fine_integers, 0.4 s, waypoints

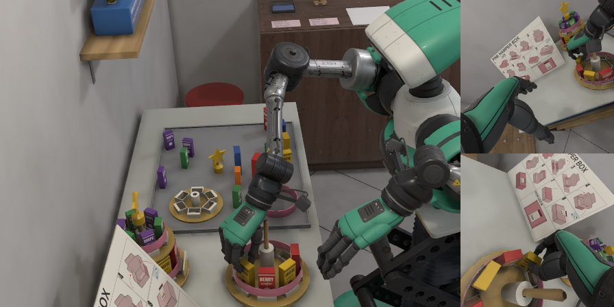R 526 188 90, 3 1 -100, 83 56 3, 5, tips 19 32 125, 19 61 125, 6 44 74, -10 40 66, -21 39 60. L 351 382 260, 0 0 -100, -100 0 0, 96, tips 15 12 123, 21 -106 124, 4 -106 125, -13 -107 122, -28 -104 102. Base. Camera 632 1090 1009, -8 -82 -57, -99 14 -6
52643,18829,8952,14674,27515,409,503,1869,3240,12480,1877,6116,12479,641,4371,7447,-974,4037,6634,-2079,3888,5950,35122,38227,26014,22205,-22217,-84,9600,1512,1201,12308,2106,-10567,12423,401,-10621,12529,-1250,-10689,12155,-2810,-10440,10220,0,0,0

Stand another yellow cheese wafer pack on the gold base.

52662,18835,8963,14679,27520,417,1172,1852,2613,12456,1869,6691,12500,633,4379,7488,-980,4044,6675,-2052,3889,5950,35135,38213,26009,22209,-22214,-92,9600,1512,1201,12308,2106,-10568,12423,401,-10621,12529,-1250,-10689,12155,-2810,-10440,10220,3,9,2
